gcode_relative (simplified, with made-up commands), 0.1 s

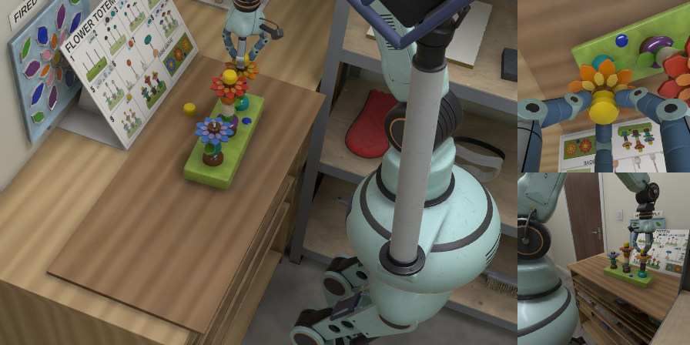R 437 -103 202, 0 0 -100, 63 78 0, 27, tips 0 -21 146, 19 10 146, -19 11 146. Base. Camera -184 1171 1378, 26 -62 -74, -88 -47 8

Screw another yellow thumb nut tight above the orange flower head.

G91 G1 X0.0 Y0.0 Z0.0 A-0.1 B0.4 C-12.7 S11.6
